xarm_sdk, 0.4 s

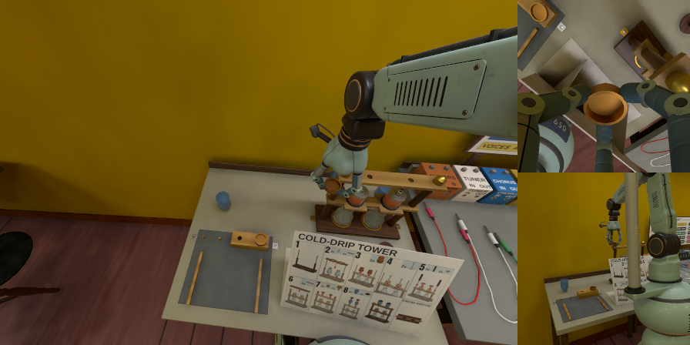R 374 65 1074, 1 0 -100, 26 -97 0, 35, tips 0 -23 146, 22 13 145, -24 15 146. Base. Head 6 52. Camera 47 218 1516, 61 6 -79, 10 -99 0
arm.set_servo_cartesian([373.6, 64.7, 1073.7, -179.9, -0.4, 15.2])
arm.set_gripper_position(210)
arm.move_thumb(0.0, -22.5, 146.1)
arm.move_index(21.7, 13.3, 145.1)
arm.move_middle(-24.5, 14.9, 146.1)
base.move(0.0, 0.0, 0.0)
head.move(6.0, 52.1)

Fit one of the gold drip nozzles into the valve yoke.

arm.set_servo_cartesian([411.0, -18.7, 1105.0, -180.2, -0.4, 20.7])
arm.set_gripper_position(123)
arm.move_thumb(0.0, 3.3, 132.3)
arm.move_index(-7.2, -4.6, 126.3)
arm.move_middle(7.4, -5.1, 126.1)
